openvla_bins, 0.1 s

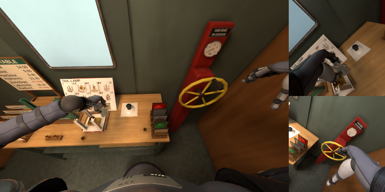R 387 -15 323, 0 65 76, -5 -76 65, 96, tips 15 -12 123, 21 106 124, 4 106 125, -13 107 122, -28 104 102. L -271 80 611, 0 65 76, -10 76 -64, 25, tips 15 -26 124, 24 -67 125, 7 -66 125, -10 -43 56, -22 -42 51. Base. Camera 769, 0 -65 -76

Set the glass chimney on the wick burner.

128 128 128 128 128 128 255 128 128 128 128 128 128 128 128 128 128 128 128 128 128 128 109 124 126 127 126 125 28 128 128 128 128 128 128 128 128 128 128 128 128 128 128 128 128 128 128
